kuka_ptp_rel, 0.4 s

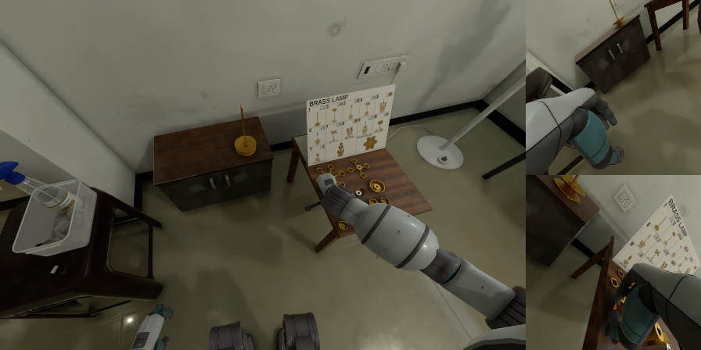R joints 37 45 -36 109 -7 -67 51, 603 -333 428, 3 -30 -95, 99 -9 6, 4, tips 24 40 133, 27 74 136, 9 55 80. L joints -22 15 9 116 21 -23 -4, 200 339 336, -1 0 -100, -100 0 1, 45, tips 21 -25 153, 30 -91 154, 6 -91 154. Torso joints 280. Base. Head -7 58. Camera 246 -8 1214, 52 -6 -85, -12 -99 0

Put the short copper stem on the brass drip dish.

R: PTP_REL {A1 0.01, A2 0.43, A3 0.36, A4 1.11, A5 0.59, A6 -0.83, A7 -0.35}
R: GRIP(0.0)
L: GRIP(45.6)
